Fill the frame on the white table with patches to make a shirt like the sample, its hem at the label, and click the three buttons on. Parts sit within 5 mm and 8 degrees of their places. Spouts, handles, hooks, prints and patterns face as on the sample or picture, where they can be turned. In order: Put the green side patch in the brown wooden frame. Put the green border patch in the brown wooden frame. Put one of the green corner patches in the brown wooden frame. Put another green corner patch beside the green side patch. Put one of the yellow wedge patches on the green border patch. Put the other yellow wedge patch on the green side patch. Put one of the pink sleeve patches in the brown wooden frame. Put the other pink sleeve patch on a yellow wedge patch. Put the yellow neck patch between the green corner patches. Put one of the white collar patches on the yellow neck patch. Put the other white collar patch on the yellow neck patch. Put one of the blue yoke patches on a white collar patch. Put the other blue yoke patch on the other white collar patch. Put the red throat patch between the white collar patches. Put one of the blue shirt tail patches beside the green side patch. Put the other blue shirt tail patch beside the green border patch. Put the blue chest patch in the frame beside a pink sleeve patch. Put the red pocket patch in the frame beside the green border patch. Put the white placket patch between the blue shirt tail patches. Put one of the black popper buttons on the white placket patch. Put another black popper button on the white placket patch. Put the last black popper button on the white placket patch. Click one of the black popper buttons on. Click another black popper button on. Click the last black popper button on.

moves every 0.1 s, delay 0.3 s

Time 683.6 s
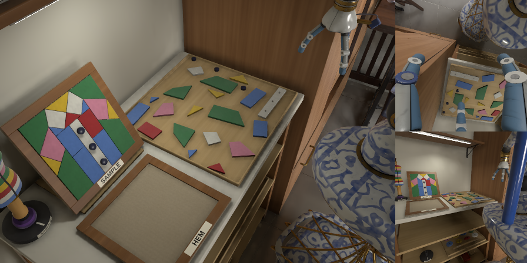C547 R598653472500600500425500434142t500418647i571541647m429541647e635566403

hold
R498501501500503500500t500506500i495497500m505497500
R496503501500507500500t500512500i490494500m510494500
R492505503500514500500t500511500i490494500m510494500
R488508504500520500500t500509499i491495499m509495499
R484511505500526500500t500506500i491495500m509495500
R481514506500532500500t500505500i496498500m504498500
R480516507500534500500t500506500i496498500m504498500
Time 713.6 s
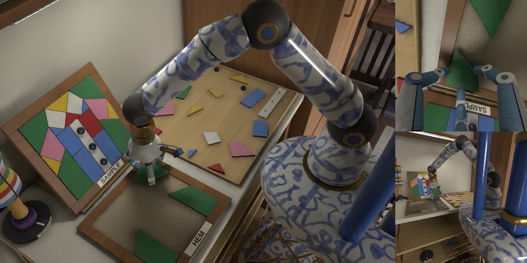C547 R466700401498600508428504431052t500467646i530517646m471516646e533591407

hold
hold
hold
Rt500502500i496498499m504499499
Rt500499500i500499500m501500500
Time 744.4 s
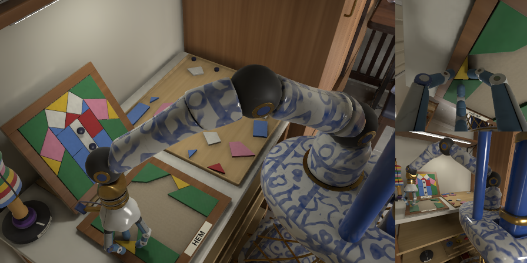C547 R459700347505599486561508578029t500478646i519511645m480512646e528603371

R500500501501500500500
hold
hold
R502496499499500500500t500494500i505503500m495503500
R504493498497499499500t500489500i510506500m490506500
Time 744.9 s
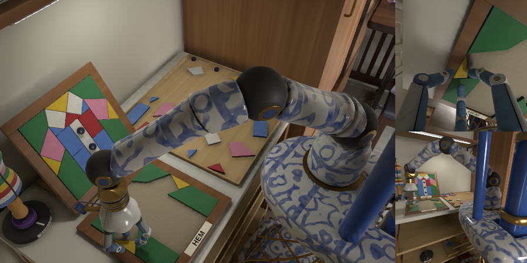C547 R459699347504599489561506579031t500476646i520512646m480512646e529602369

R508494497494497497500t500486500i513507500m488507500
R511497496493496496500
R510501496494496497500
R506504497496497498500
R503503498m499501500
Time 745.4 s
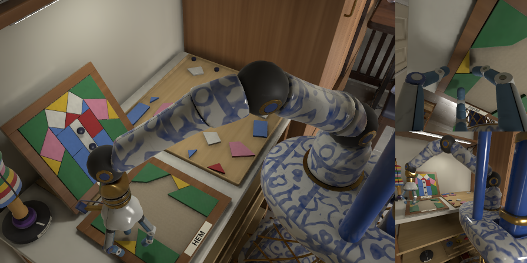C547 R462697346508598482559510580057t500463647i532518647m469518646e529600372

R501501500499500499500
hold
hold
R500504501
R500509501
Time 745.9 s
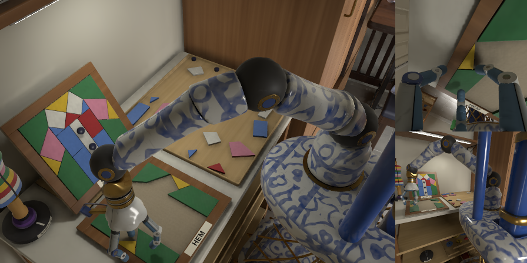C547 R464698345511597478557512581061t500461647i534519647m467519646e528600374

R500508501
R501504500
R503501498
R505500496
hold
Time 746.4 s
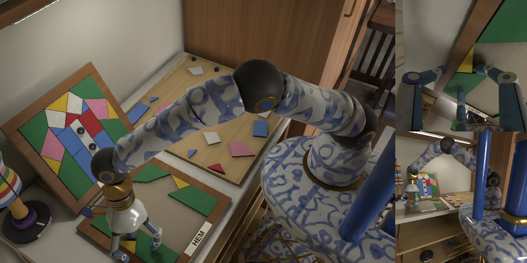C547 R464701345511597478557512581061t500461647i534519647m467519646e528602374

hold
R499497501
R498493502
R499491502
R500491501
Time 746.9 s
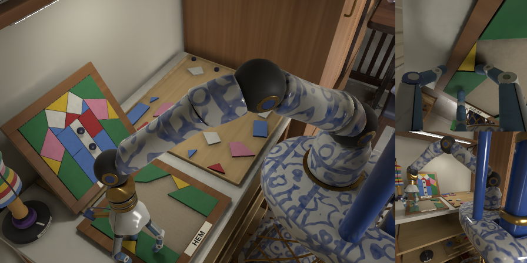C547 R465701344511597478557512581062t500461647i534519647m467519646e528601373

R500494500
hold
hold
R501496507500496501500t500497500i502502500m497502500
R501493515500491503500t500491500i507505500m492504500e504493505
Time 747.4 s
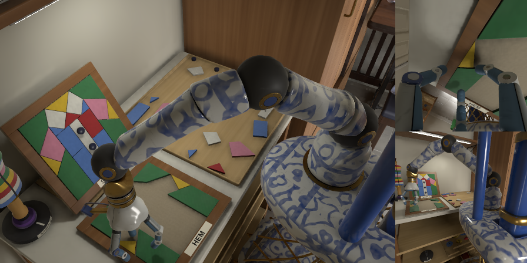C547 R465697344511597478557512581062t500461647i534519647m467519646e529600374

R502493527499484504500t500489500i510506500m490506500e504490511
R504495538499478505500t500491500
R504496548500472506500
R504498555500468507500
R505500558500466507500
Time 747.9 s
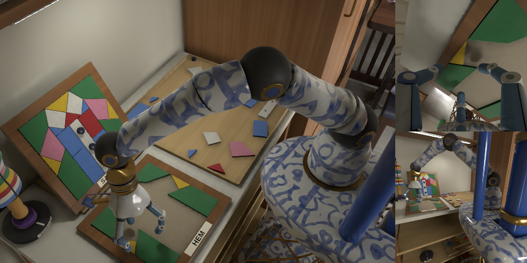C547 R465695356509597480536516592081t500451647i542524647m458524647e531595379

R505500559501465507500
R505500558501465507500
R505500557501465506500
R505500558501465505500
R505500558501465505500
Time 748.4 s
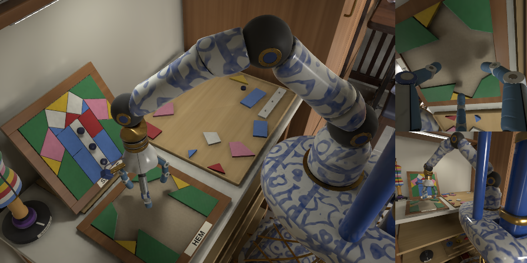C547 R468695388507599485471516594085t500449647i544525647m457525646e533590395

R504499558501465505500
R504499558502465505500
R505500558502465504500
R505500558502465504500
R505500558502465504500
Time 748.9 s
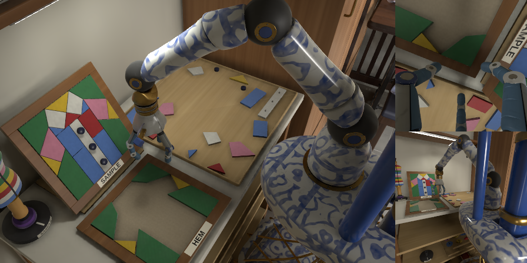C547 R470694420504600491417508555085t500449647i544525647m457525646e536589412

R505501557503465503500
R504502555503466502500
R504503551502468502500
R503507544502473502500
R503510534502479502500
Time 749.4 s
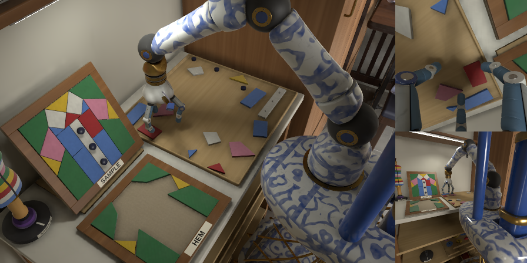C547 R472695452502600497400501492085t500449647i544525647m457525646e538593428

R502512522502487501500
R501511512501493500500
R500507505501497500500
hold
hold
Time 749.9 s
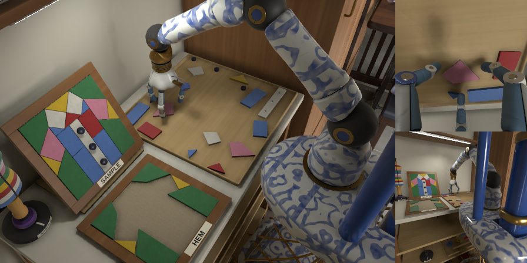C547 R474700469500600499409500459085t500449647i544525647m456525646e539600438

hold
R500506500500500501500t500503500i497499500m502498500
R500511500t500509500i493496500m507496500
R500509500t500512500i490494500m510494500
R500506500t500512500i490494500m510494500
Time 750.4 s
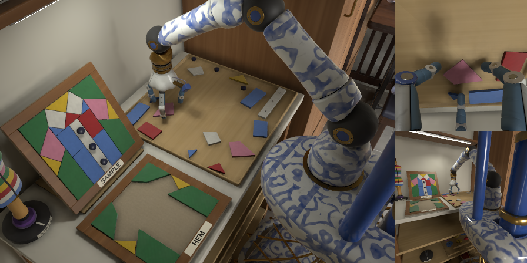C547 R474702469499600500409499458085t500450647i544525647m457525646e539600438

Rt500512500i490494500m510494500
Rt500510500i490494500m510494500
Rt500503499i495498499m504498499
Rt500506498i491495498m508495498
Rt500506498m508495497
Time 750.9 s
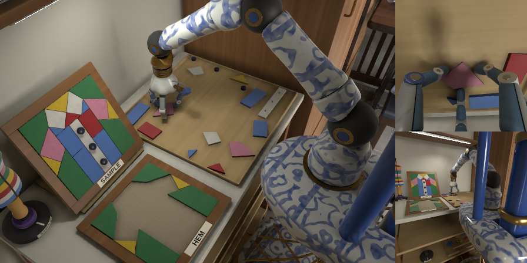C547 R473705469499600499409499458052t500467647i531518647m470517647e538601439

hold
R501499500t500506499
R500492500
R500483497500501500500
R502478485500506500500m508495498
R504478470499513501500
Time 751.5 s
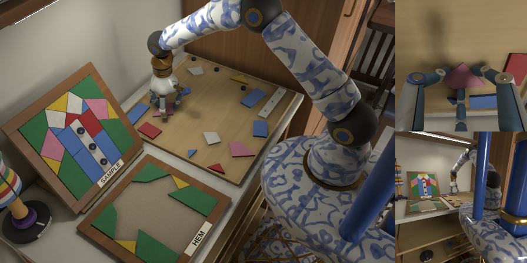C547 R474704469499600500409499458048t500469646i528516646m472516646e538600439

R505485454498519501500
R505493443498524501500
R503497438498526500500
R501498437497527500500
R498500437496527501500
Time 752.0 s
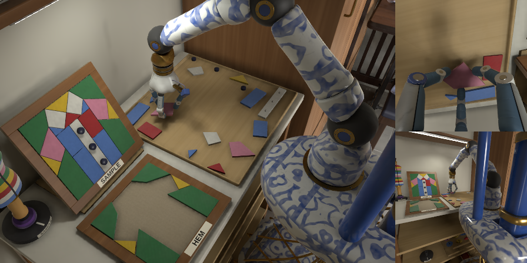C547 R475695453497600499402497480048t500469646i528516646m472516646e542589427

R496500437496527501500
R493500438497527500500m507494498
R491500439497527500500
R488500438496527500500
R485499439496527500500
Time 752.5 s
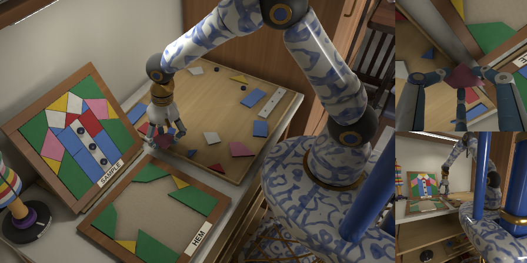C547 R474694418495600495405496531048t500469646i528516646m472516646e542583409

R482499440496527500500
R481500441496526500500
R480501444496525499500
R479502447495525499500
R480504455496521500500
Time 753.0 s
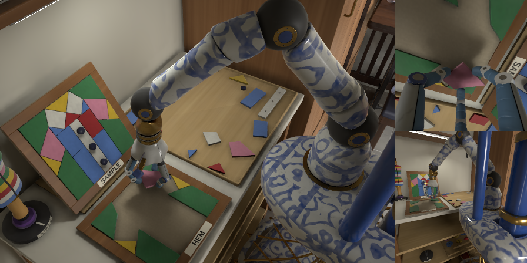C547 R466694384492599493433501574048t500469646i528516646m472516646e538586392

R483507465497517500500
R488510477498511501500
R493510487499506501500
R497506495499503501500
hold
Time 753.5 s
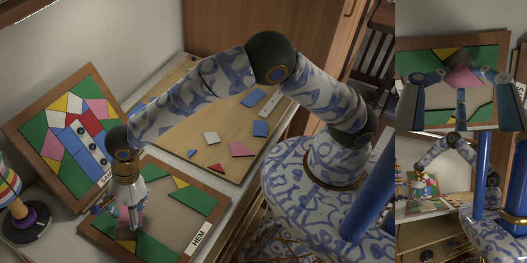C547 R456697359491599490467507594048t500469646i528516646m472516646e531595380

hold
hold
R501504500
R501507501500501499500
R500506501
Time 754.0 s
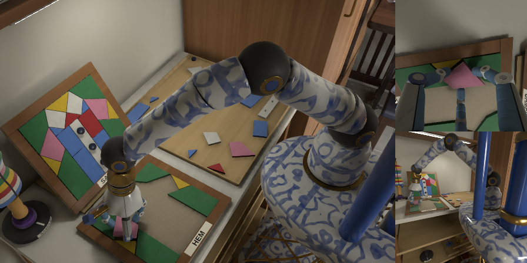C547 R455699357490599489471508595048t500469646i528516646m472516646e530596379

R500504500
R500502500
hold
hold
Rt500503499i497498499m504497499
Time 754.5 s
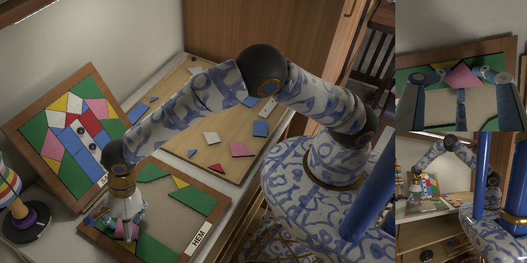C547 R455702357491599489471508596048t500469646i528516646m472516646e529597379

Rt500501500i500500501m501500500
Rt500499500i501501500m499500500
Rt500498500i502501500m498501500
Rt500498500i502501500m498501500
Rt500497500i503502500m498501500
hold
Ri503502500
hold
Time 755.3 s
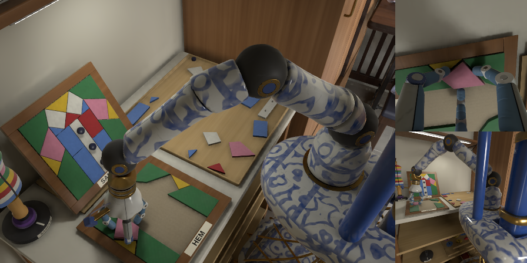C547 R455702357490599489471508596053t500467647i530517646m469517647e529597379

hold
R500500499i500500499
R498500497i499500500
R498500496
R498500497t500499500
hold
Ri500499500
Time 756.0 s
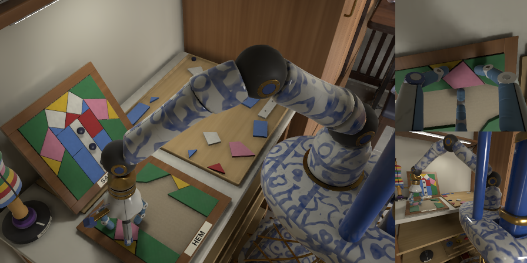C547 R455702356491599489471508596057t500464647i532518646m468518647e529598378

R501498500
R501496501501500499500
R501494501503500497500
R500493500504500496500
R499494500504500497500
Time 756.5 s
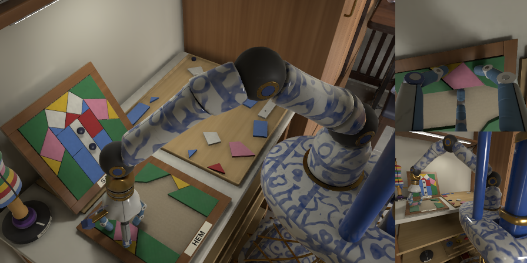C547 R455702356491599489472508596057t500464647i532518646m468518647e529598378

hold
Ri500501501
hold
hold
R505494504500496500500t500494500i504502500m495503500
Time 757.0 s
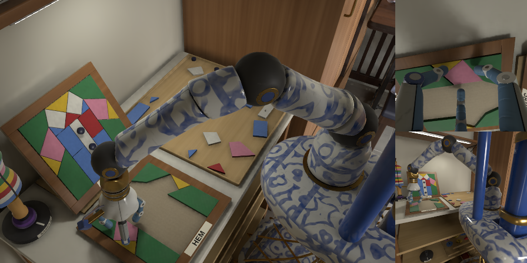C547 R455699356495600495472504596057t500464647i532518647m468518647e528599376

R511489509500492500500t500489500i509505500m491506500
R520488518501485500500t500487500i511506500m489507500
R529491526502477501500
R538494533502471500500m495503500
R543497539502467500500
R546499541503464500500
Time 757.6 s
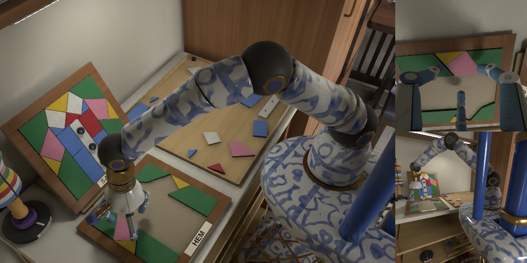C547 R461695362495600495455503589078t500452647i541523647m459523647e535591381

R547500541503463499500
R547500541502464499500
R546500542502464499500
R546500542502464499500
R546500541502464499500
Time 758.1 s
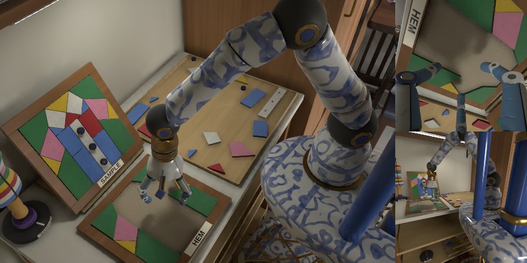C547 R485694383496600497410498543084t500450647i543525647m456525647e550577396

R546500541502464499500
R547500541502464498500
R545501539502465498500
R541503536502467499500
R535506531502472499500
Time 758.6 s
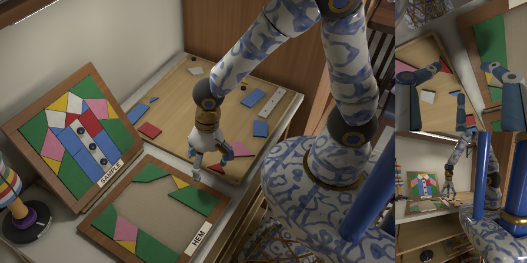C547 R510694406497600498403497476084t500450647i543525647m456525647e567570404

R528510525501478498500
R518512517501486498500
R510512510501493499500
R504507504501497500500
hold
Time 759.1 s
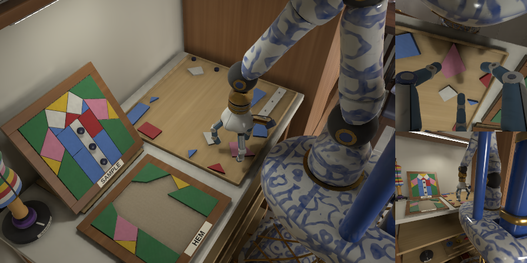C547 R529698423499600499428499430084t500450647i543525647m456525647e574569408

hold
R500506500t500503500i498499500m502499500
R500512500500501500500t500508500i493496500m507496500
R500510499t500512500i490494500m510494500
R500506499t500512500i489494500m510494500
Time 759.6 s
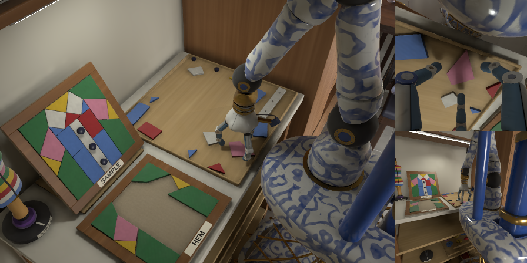C547 R531701425500600500431500427084t500450647i543525647m456525647e571569410

Rt500512500i489494500m511494500
Rt500505500i495497500m505497500
Rt500504499i493496498m506496498
Rt500507498i489494497m509494497
R500501501m509495497
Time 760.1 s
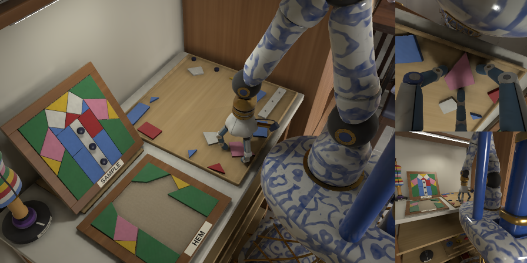C547 R531704424500600500431500428056t500466647i533519647m468518647e569570411

Rt500507498
R500499501
R500492500
R499484499500502500500m507495498
R494481496500509499500
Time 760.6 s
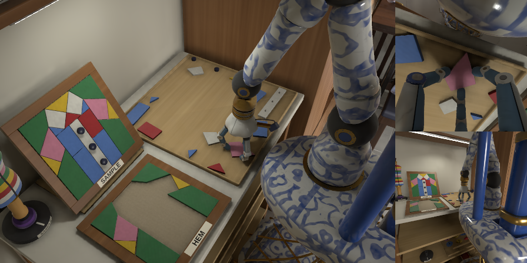C547 R531705424500600500431500428048t500468646i528516646m472516646e569570411

R488482493501517499500
R482486490501526500500
R479491487501532500500
R477496486502535500500
R476498486502535500500
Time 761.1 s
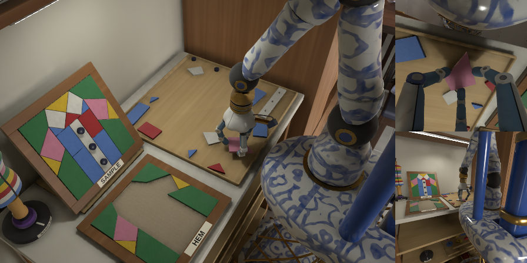C547 R527696422500600501418501442048t500469646i528516646m472516646e574568406

R476498486502536501500
R476499486502536501500
R476500486502535502500
R476500486502536502500
R477500486502536502500
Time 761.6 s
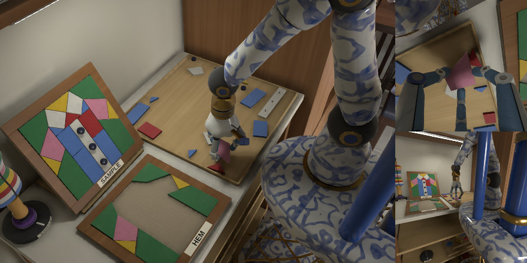C547 R515694414502600504400502505048t500469646i528516646m472516646e565571404

R477500486503535502500e483507487
R476500486503535502500e483508485
R476500486503536503500
R477500486503536503500i494495498m506494498
R477499485503535503500
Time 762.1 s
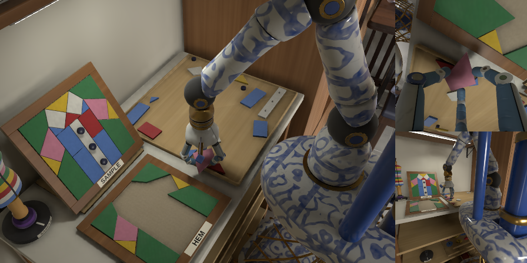C547 R502694406504600507426498567048t500469646i528516646m472516646e556574398

R477500486503535503500
R477502486503535503500
R477503487503534504500
R479504487503532504500
R482505489503526503500
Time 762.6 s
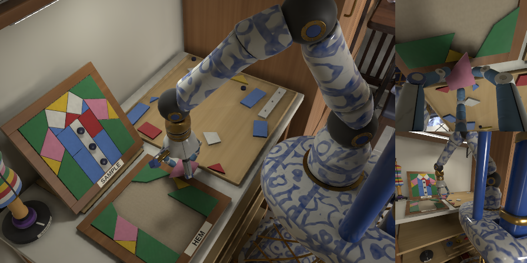C547 R489695399505599510485491598048t500468646i528516646m472516646e546580390

R485506491503521503500
R489508494502516502500
R494508497501510502500
R497505498500505501500
hold
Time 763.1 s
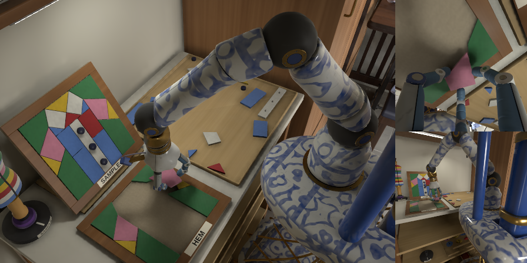C547 R478698393506599513536486592048t500468646i528516646m472516646e539587383

hold
hold
hold
R501503500500499501500
R501507501
R500506500500499500500
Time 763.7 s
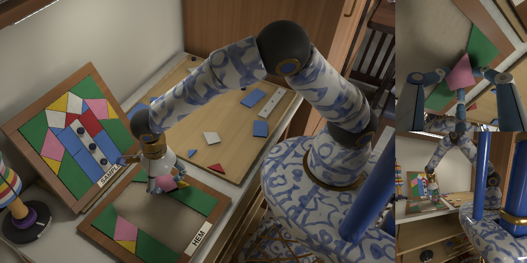C547 R477700392506599513542486590048t500468646i528516646m472516646e538588382

R500504500
Ri495495498m507495498
hold
R500500500
hold
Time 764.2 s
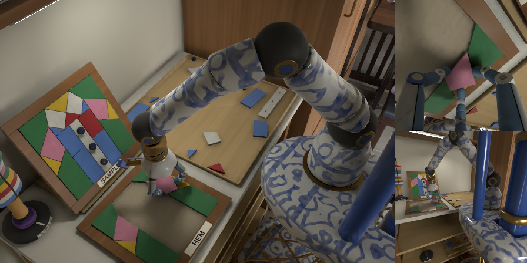C547 R477702392506599513541486590048t500468646i528516646m472516646e537588382

hold
R500500500500501500500
R500501500
hold
hold
hold
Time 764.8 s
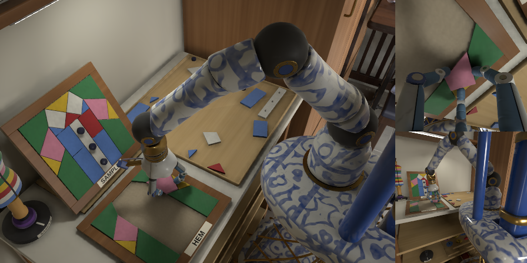C547 R477702392506599513542486590048t500468646i528515646m472516646e537589382

Rt500505499i496497499m505496499
Rt500502500i499499500m502499500
Rt500499500i501500500m499500500
Rt500499500i501501500m499501500
Rt500498500i502501500m498501500
Rm498501500
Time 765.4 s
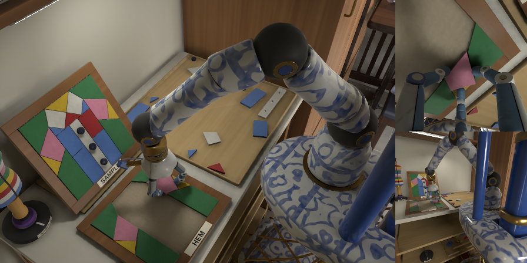C547 R477702392506599513542486590050t500467647i529516646m471516646e537589382

hold
Ri502501500
hold
R502500502m499500500
R503500503
R503500503m498501500
R502500502
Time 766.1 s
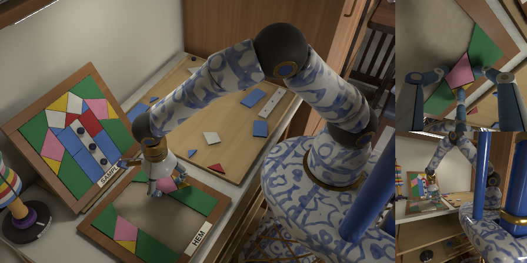C547 R477702392506599513542486590054t500465647i531517646m470517646e537588382

hold
Rt500500499
R500497500499501500500i499500500m500500501
R499494499498500501500m501500500
R499492500496500502500
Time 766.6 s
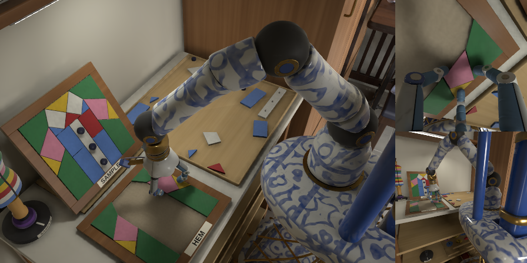C547 R478702393506599513542486590055t500465647i531517646m468518646e538588382

R500492500495500502500i500501500
Rt500499501i501501501
Rm500500501
hold
Rm499500501
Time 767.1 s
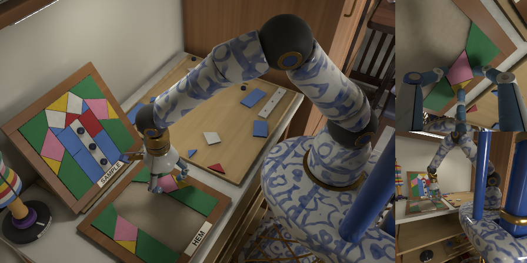C547 R478699393503600507542492590055t500465646i530517646m469518646e540585385

R501498501t500503500i497499500m502499500
R503494505499498500500t500505500i495498500m505498500
R507490512499494500500t500505500i495498500
R513490524499488499500t500502500i499499500m502499500
R518491535499482499500t500503499i496497499m504498499
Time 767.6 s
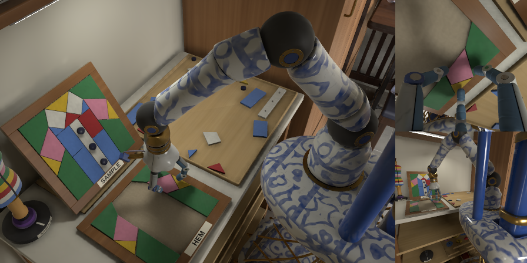C547 R479698393503600506541493591052t500466647i529517647m470517647e541585386

R523494546499478499500t500502500i498499500m502499500
R528497553499475499500t500503499i496498499m504498499
R530499555498473498500m503498499
R529500555498472498500t500500501i501500500m499500500
R529500555499472499500t500499501
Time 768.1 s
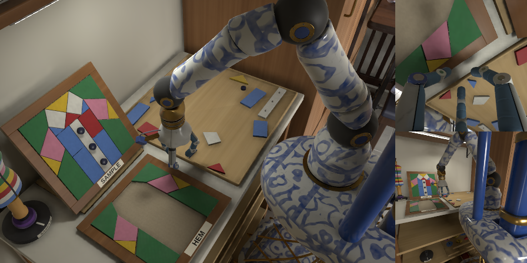C547 R489694414502600505507495600042t500471646i525515646m475515646e548578398

R529500556499472499500m498501501
R529500555499472499500
R529500555499472499500
R529499555499472499500
R529500556500472499500
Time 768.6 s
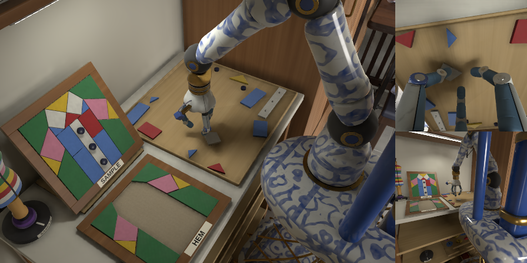C547 R505694445501600503455498589043t500471647i526515646m474515646e556576413

R529500555500472500500
R529500555499472500500
R529500555499472499500
R528500555500472499500
R528501553500473500500
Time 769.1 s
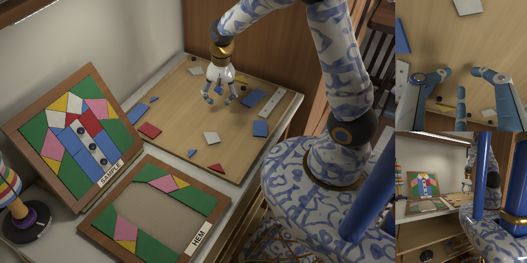C547 R521694476500600501416500554043t500471647i526515646m474515647e563578429

R526503549500475500500
R522506542500479500500
R517510533500483500500
R511512521500489500500
R506512512501494500500
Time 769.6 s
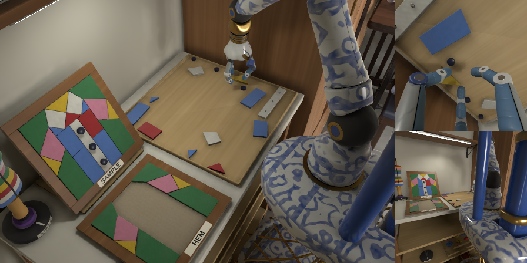C547 R536696504500600500400500509043t500471647i526515646m474515647e569586446

R502507505
hold
hold
hold
hold
